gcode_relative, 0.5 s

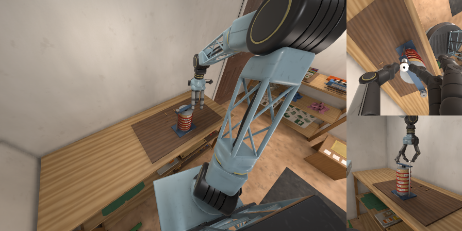R 618 -175 320, 0 0 -100, -97 25 0, 21, tips 0 -24 176, 30 95 177, 0 21 178, -30 103 173. Head -17 48. Camera 16 180 884, 64 -20 -74, -29 -96 0

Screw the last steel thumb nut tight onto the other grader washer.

G91 G1 X0.5 Y-0.4 Z-11.6 A0.0 B0.0 C0.0 S6.7
